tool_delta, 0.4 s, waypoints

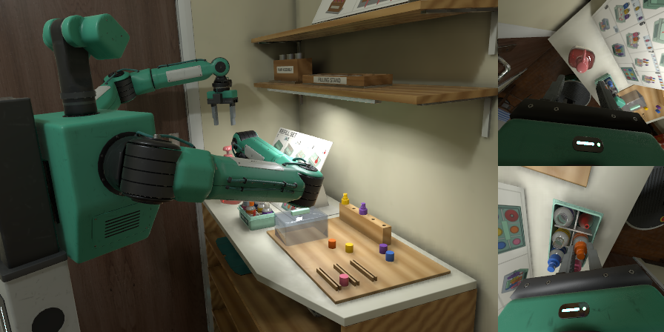R -26 464 1322, 0 100 0, -72 0 -69, 24. L -109 219 1559, 1 100 0, 90 -1 -44, 64. Base. Camera 1347, -2 25 97, 100 6 0

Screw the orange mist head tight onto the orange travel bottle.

R502500508499501606476 L500500500500500500500 B500500500
